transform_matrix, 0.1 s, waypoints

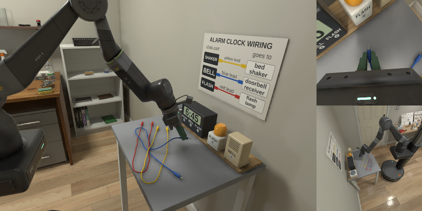R 724 -26 65, 43 -18 -88, -38 -92 1, 10. Base. Camera 427 -626 489, 27 88 -40, 96 -28 2
matrix: 0.819 -0.381 0.430 0.724 -0.334 -0.925 -0.182 -0.026 0.467 0.006 -0.884 0.065; gripper: 0.010
base: 0.000 0.000 0.000

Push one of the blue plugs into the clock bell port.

matrix: 0.886 -0.021 0.463 0.736 -0.020 -1.000 -0.008 0.040 0.463 -0.002 -0.886 0.065; gripper: 0.000
